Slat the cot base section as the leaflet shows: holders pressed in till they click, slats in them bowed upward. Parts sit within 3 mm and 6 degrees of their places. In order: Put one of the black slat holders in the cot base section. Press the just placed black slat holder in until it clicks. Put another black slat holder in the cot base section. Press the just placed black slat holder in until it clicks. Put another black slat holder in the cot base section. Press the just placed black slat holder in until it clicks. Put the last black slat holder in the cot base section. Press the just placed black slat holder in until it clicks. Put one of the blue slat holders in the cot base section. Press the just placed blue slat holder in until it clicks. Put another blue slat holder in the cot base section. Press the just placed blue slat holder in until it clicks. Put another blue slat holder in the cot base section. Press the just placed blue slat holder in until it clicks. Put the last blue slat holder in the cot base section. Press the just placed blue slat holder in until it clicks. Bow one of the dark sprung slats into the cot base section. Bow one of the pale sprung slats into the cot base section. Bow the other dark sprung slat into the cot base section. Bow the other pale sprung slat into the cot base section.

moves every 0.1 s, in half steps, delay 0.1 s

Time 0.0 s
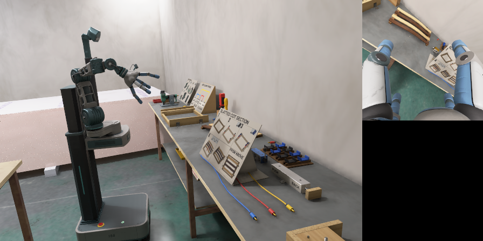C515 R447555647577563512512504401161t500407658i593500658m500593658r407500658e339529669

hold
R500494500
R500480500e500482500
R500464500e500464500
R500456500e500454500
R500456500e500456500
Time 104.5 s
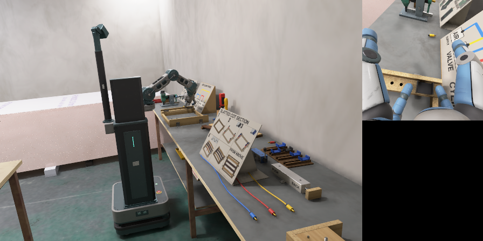C515 R504625895481561577588545486158t500381642i593500658m500558658r453500657e475548810

R478524500
R499532498r502500500
R502528499
R498528501
R500528500
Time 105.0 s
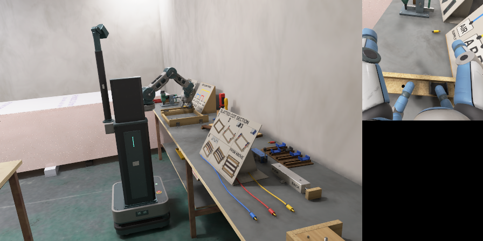C515 R498630895482563576585549480157t500381642i593500658m500557658r459500658e473546811

R498526501m500505500
R494522500m500512501
Rm500516501
Rm500519500
Rm500520500
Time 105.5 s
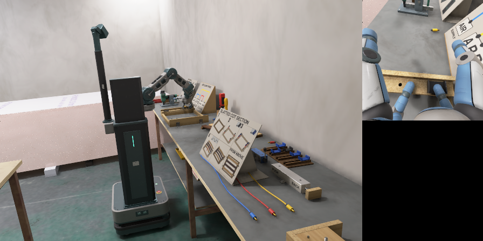C515 R500632895484563576586547480150t500381642i593500658m500551656r459500658e473547812

R494506500
R494486500m500519500
R497468499
R499454498m500512500
R484442498499498503500m500497502
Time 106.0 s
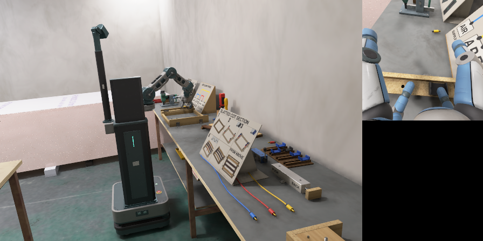C515 R498629895482563575585548480161t500381642i593500658m500567656r459500658e472545811

R454432493498492501500m500490502
R424432488495488498500m500489501
R397444482492484497500
R379454481492480497500e425442477
R374458479491478495500m500498500
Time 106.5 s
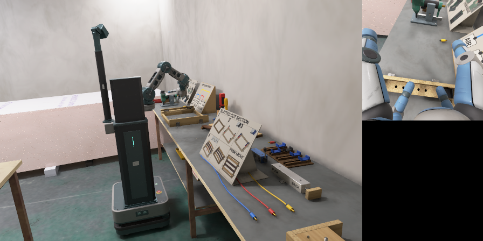C515 R484613892478566572587547484159t500381642i593500658m500560657r459500658e460531808

R377456475491478495500
R376454478491476495500
R377452480491476493500
R379450479491474493500
R379446479491472493500
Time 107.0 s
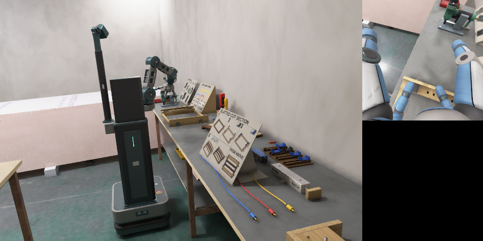C515 R452601886469572562591541498158t500381642i593500658m500558657r459500658e437519800

R383444479490470491500e437490463
R385440479489468489500
R386432480489466489500
R390426481488464488500
R397420482489460485500
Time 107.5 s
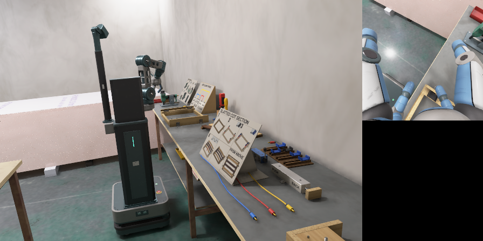C515 R421586880461580546592533519158t500381642i593500658m500558657r459500658e420517791

R415424483490462487500
R440436490493468488500
R463452494494474490500
R477466497495480493500
R488482498497488497500e519500525
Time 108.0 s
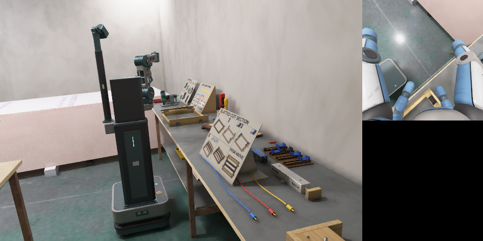C515 R402568875461588529587524543158t500381642i593500658m500558657r459500658e418517796

R496494500
hold
hold
hold
hold
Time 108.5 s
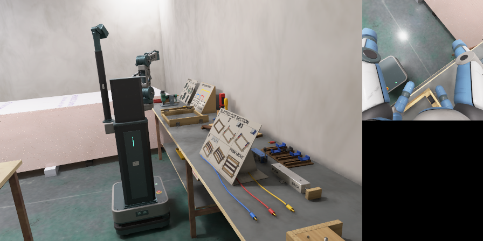C515 R400566875461589525585523547158t500381642i593500658m500558657r459500658e421517799

B498500500
B494500499
B489500498
B484500497
B479500497
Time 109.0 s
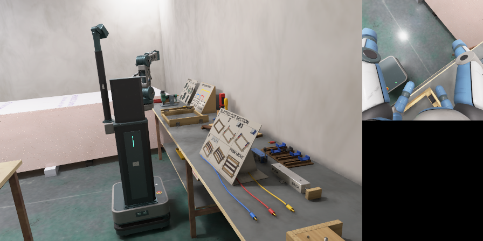C515 R401566873461589525585524547158t500381642i593500658m500558657r459500658e422517796

B475500496
B471500495
B467500494
B463500494
B459500493
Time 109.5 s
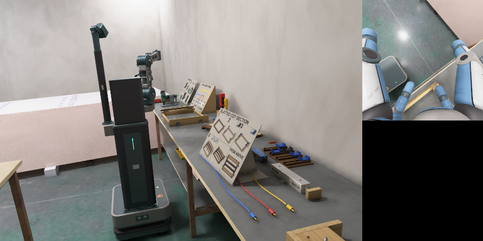C515 R406566858462589526586524546158t500381642i593500658m500558657r459500658e425517782

B455500492
B451500492
B447501492
B444501491
B442501492
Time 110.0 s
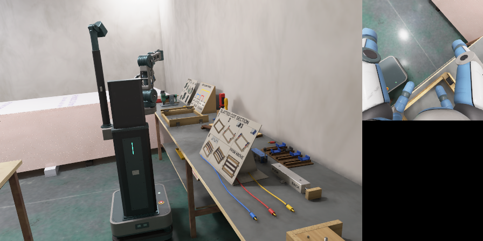C515 R415566833462589527587524543158t500381642i593500658m500558657r459500658e432517756

B439500492
B436501491
B434501489
B432501490
B430501491
